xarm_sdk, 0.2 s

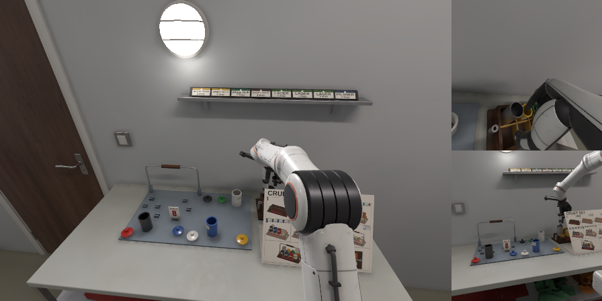R 790 1 162, -3 -3 -100, 80 -60 -1, 36, tips 22 27 176, 21 107 178, 9 62 105, -14 57 93, -30 55 85. Base. Camera 33 164 785, 87 7 -49, 8 -100 0
arm.set_servo_cartesian([790.1, 0.8, 162.4, -179.6, 2.4, 53.3])
arm.set_gripper_position(227)
arm.move_thumb(21.8, 26.6, 176.2)
arm.move_index(21.3, 107.0, 177.8)
arm.move_middle(8.9, 61.6, 105.3)
arm.move_ring(-14.1, 57.4, 93.5)
arm.move_little(-30.4, 55.1, 84.5)
base.move(0.0, 0.0, 0.0)

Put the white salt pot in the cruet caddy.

arm.set_servo_cartesian([795.9, 41.1, 165.4, -179.3, 2.1, 62.3])
arm.move_thumb(21.7, 26.9, 176.2)
arm.move_index(21.3, 107.6, 177.8)
arm.move_middle(8.9, 61.7, 105.5)
arm.move_ring(-14.1, 57.4, 93.6)
arm.move_little(-30.4, 55.8, 83.9)
base.move(0.0, 0.2, 0.0)
